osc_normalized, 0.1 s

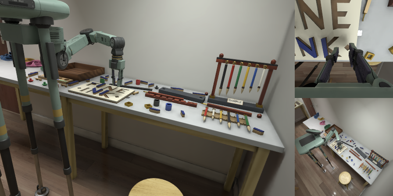R 464 -257 902, 0 0 -100, 17 -99 0, 30. Base. Camera -398 -986 1243, 81 46 -36, 52 -85 8

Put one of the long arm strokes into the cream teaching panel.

[0.000, 0.000, 0.000, 0.000, 0.000, 0.000, 0.50, 0.022, -0.113, 0.000]
